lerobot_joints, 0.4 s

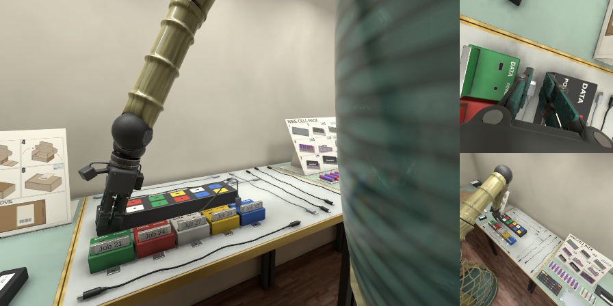R joints 113 7 26 108 -117 -15 -133, 704 4 833, 24 24 -94, 92 -36 14, 23. Torso joints 749. Base. Camera 153 178 1096, 65 -74 -20, -75 -66 -2
{"j1.pos": 113.1, "j2.pos": 7.3, "j3.pos": 26.5, "j4.pos": 107.5, "j5.pos": -116.9, "j6.pos": -15.2, "j7.pos": -133.1, "grip.pos": 21, "t1.pos": 748.7, "forward.pos": 0.0, "left.pos": 0.0, "turn_left.pos": 0.0}

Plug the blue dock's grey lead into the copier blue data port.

{"j1.pos": 111.8, "j2.pos": 8.1, "j3.pos": 26.9, "j4.pos": 107.2, "j5.pos": -118.6, "j6.pos": -16.0, "j7.pos": -132.6, "grip.pos": 21, "t1.pos": 748.7, "forward.pos": 0.0, "left.pos": 0.0, "turn_left.pos": 0.0}
